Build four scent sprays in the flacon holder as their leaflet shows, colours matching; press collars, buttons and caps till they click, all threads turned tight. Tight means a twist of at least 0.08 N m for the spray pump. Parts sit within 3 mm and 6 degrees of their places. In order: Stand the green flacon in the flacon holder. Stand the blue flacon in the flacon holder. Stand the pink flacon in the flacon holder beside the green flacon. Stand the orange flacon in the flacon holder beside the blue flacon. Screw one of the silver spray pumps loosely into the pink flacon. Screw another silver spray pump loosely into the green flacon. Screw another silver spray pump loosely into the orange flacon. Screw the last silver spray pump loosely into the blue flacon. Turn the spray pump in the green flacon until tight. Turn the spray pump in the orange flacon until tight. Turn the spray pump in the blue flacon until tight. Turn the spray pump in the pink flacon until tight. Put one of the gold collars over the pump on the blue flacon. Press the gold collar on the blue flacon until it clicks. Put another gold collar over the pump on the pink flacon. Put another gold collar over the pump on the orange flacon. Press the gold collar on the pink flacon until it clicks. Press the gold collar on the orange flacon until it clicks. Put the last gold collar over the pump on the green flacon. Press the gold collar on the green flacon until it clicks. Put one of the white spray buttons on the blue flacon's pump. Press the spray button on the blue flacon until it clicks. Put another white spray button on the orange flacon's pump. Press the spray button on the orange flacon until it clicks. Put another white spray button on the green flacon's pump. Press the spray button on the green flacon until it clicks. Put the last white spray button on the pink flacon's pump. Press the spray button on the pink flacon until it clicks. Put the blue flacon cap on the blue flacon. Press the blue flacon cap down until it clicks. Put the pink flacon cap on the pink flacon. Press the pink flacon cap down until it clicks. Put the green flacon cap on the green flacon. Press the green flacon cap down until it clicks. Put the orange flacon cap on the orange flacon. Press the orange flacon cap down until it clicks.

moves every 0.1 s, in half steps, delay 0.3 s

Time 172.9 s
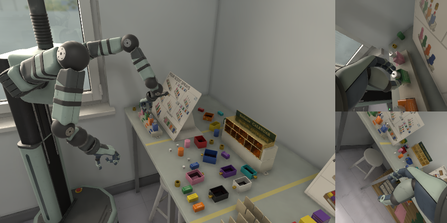C527 R443653427500600500582500557048t513509605i520569605m506570605r492533555e429542419 L472658556500600501580500440026t513480604i520440605m505441605r492466555e452555544

hold
hold
hold
hold
L498498502
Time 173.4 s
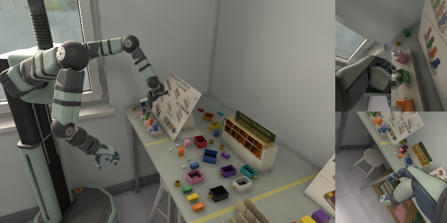C527 R442653427500600500582500557048t513509605i520569605m506570605r492533555e429542419 L472658556500600501582500443026t513480604i520440605m505441605r492466555e452555544

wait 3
L498500502500502500500t500498500i500503500m500503500
L500500502500504500500t500496500i500505500m500505500
Li500505500m500505500
Lt500497501i500505500m500505500
Lt500497501i500504500
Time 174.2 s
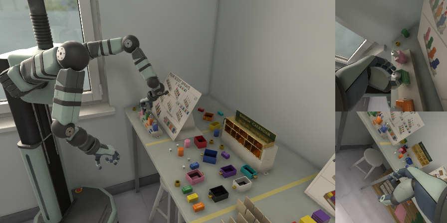C527 R442653427500600500582500557048t513509605i520569605m506570605r492533555e429542419 L472658556500600501581501442024t513479604i520442605m505443605r492466555e452555544

Lt500497500
Lt500496499i499503499m500502499
L498498502498504500500t501488496i498506498m500506498r500499498
L496498502498524500500t502481492i498510496m499509495r500500497
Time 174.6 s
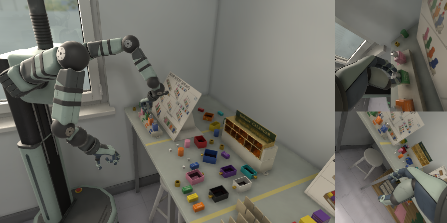C527 R442653427500600500582500557048t513509605i520569605m506570605r492533555e429542419 L472658556500600501581501441015t513475605i521447606m505448605r492466555e452556544

L496498502500548500500t502480492i498511496m499509496
L496498500500572500500t502480493i498513496m500510496r500500498
L498496500500588498500r500500498
L496498500500596498500r500500498
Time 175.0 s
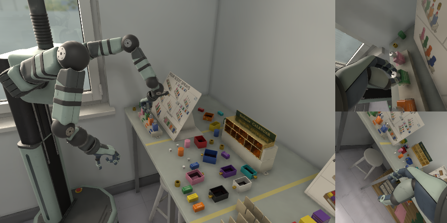C527 R443653427500600500582500557048t513509605i520569605m506570605r492533555e429542419 L472658557499600500570500428011t513472604i520448605m504450604r492466553e452554541

L496498502500596500500t501482493i498511496m499508496r500500498
L498498502500596500500t500487495i499508497m499506497r500500498
L498498502500596498500t499491497i499506498m500504499r500499498
L498500502498596498500t499493498i499505498m501502499r500499498
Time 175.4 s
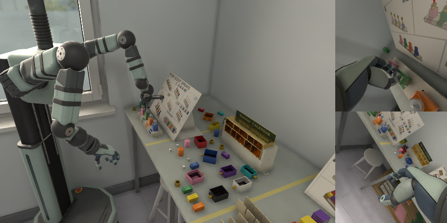C527 R442653427500600500582500557048t513509605i520569605m506570605r492533555e429542419 L471658557499600500510500400011t514473604i520449606m505450605r492466550e448547533

L498500500498594500500t499491497i499506498m500503499
L498500500498596500500t499490497r500499499
L498498502500594498500t499487496i499508498m500505498e505490534
L498498502500584498500t500483494i498510497m500507497r500499499
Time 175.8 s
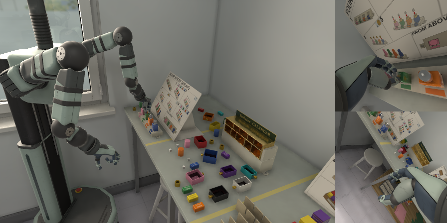C527 R442653427500600500582500557048t513509605i520569605m506570605r492533555e429542419 L471658557500600500443500418012t513474604i520449605m505450605r492465548e446543530

L498498502500572500500t501482494
L498498500498568500500t501484494i498509497
L498498500498566500500t501485495i498508497m500506497
L500498500500566500500t500487496i498507498m500506498
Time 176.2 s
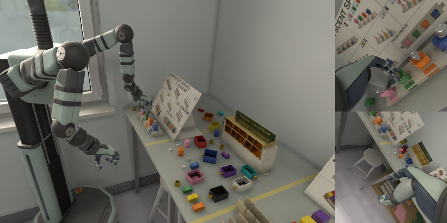C527 R442653427500600500582500557048t513509605i520569605m506570605r492533555e429542419 L471658557500600500408500460011t512473604i521449605m505450605r492464547e446542536

L500498500500568500500t500489497m500505498
L500498500498576500500
L500500498498586500500t500492498i499506498m500504499
L500500498498592498500t500493498i499505498m500503499e503526538
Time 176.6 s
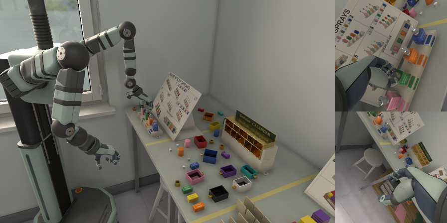C527 R442653427500600500582500557048t513509605i520569605m506570605r492533555e429542419 L471658557500600501401500511011t513473604i520448606m505450605r492464547e447541558

L500498498498598498500t500495498i500504498m500502499
L500498498500598500500t499496499i500503499m500501499r500500501
L500498498500598500500t499494498r500501502
L498498498500598500500t499488497i499506499m500503499
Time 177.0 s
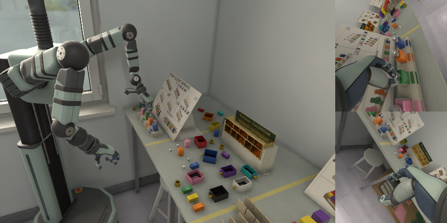C527 R442652427500600500582500557048t513509605i520569605m506570605r492533555e429542419 L472658557500600500428500569012t513475604i520449605m505450605r492464547e447546568

L496498498500596500500t501481493i498511496m500506497
L496500498500596500500t501480492i497513495m500508496r500499500
L498500498500596500500t501484495i498512496m500506498r500499499
L498500498500582500500t501489497i498511497m500501500
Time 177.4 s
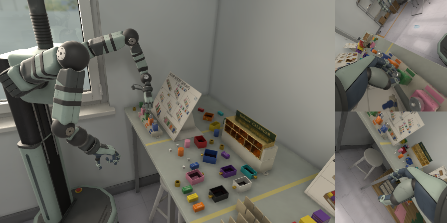C527 R442653427500600500582500557048t513509605i520569605m506570605r492533555e429542419 L472658557500600500490500600010t512472604i521447606m505452604r492465549e450552567

L496500500500564500500t504496499i499507498m500497502r500500499
L494500503500538502500t503499500i499506498
Lt503501500m500498501
Lt502502501i499505499m500498501
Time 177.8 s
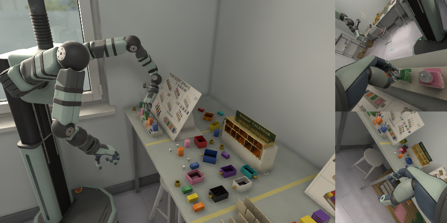C527 R443653426500600500582500557048t513509605i520569605m506570605r492533555e429542419 L473658556500600499549500587001t510466602i520448606m505456603r492464548e452560562

Lt502503501i499504499m500498501r500500501
Lm500498501r500501502
Lt502504501i500502499m500497501r500501503
L496498504t502507501i500497500m500492501r500501504
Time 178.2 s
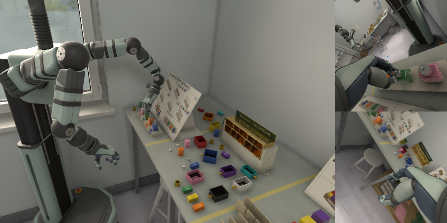C527 R442653427500600500582500557048t513509605i520569605m506570605r492533555e429542419 L472658556500600499555501584005t510468603i520448606m505453604r492464547e452561562

Lt501509501i500494500m500490501r500501505
L496498504502494500500t501508500i500494499m500491500r500501505
L496500502500478500500t500505500m500495500
L498502500500456500500i500498500
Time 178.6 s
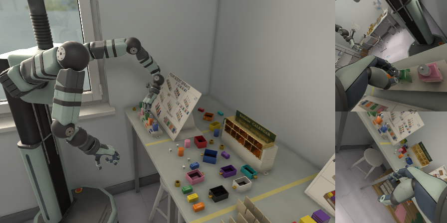C527 R442653427500600500582500557048t513509605i520569605m506570605r492533555e429542419 L472658557499600500554501584018t512475604i520444606m505446605r492466552e452561562

L496502502500430500500
L494500503500414500500
L494498503500408500500
L494498503502408500500
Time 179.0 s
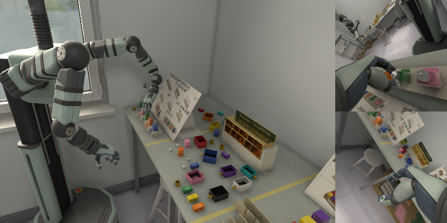C527 R443653427500600500582500557048t513509605i520569605m506570605r492533555e429542419 L472658558499600500527500596027t512480604i520440605m505441605r492466555e451558565

L494500503502420500500
L496500500500438500500
L498498498500462498500
hold
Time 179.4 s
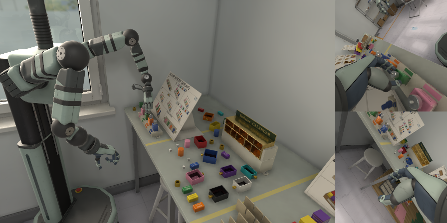C527 R442652427500600500582500557048t513509605i520569605m506570605r492533555e429542419 L471658558500600500464500593027t512480604i520440605m505441605r492466555e448550569

hold
L498500500
hold
hold
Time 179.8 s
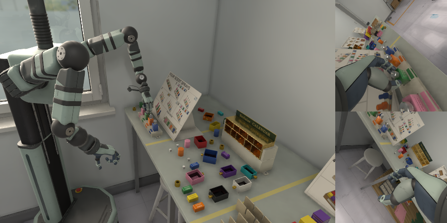C527 R442653427500600500582500557048t513509605i520569605m506570605r492533555e429542419 L471658558500600500449500586027t512480604i520440605m505441605r492466555e447548569

hold
hold
hold
L498498498
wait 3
L500498496500502500500t500497500i500503500m500503500
L501498494500504500500t500494500i500507500m500505500
L501498494t500496500i500505500m500505500
Lt500496500i500506500m500505500
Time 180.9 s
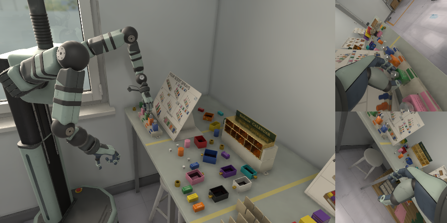C527 R442653427500600500582500557048t513509605i520569605m506570605r492533555e429542419 L471658558500600500449500586027t512480604i520441605m505441605r492466555e447548569

Lt500497500i500505500m500505500
Lt500497500m500504500
Lt501486495i499507497m500506497r500500499
L498500500500504500500t504471487i498514494m499513493r500500497
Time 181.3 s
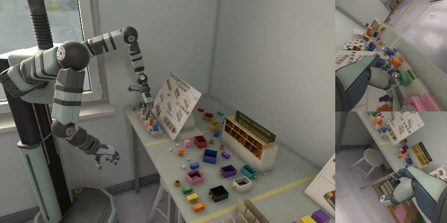C527 R442653427500600500582500557048t513509605i520569605m506570605r492533555e429542419 L472658557500600500451500587015t513476604i520448606m505448606r492466555e448548569

L498500500500518500500t506461477i496520490m499518489
L498498500500534500500
L498498500500552500500i494519491m500521488r500500498
L498500500500566500500t504468480i493514493m501525485r500500498
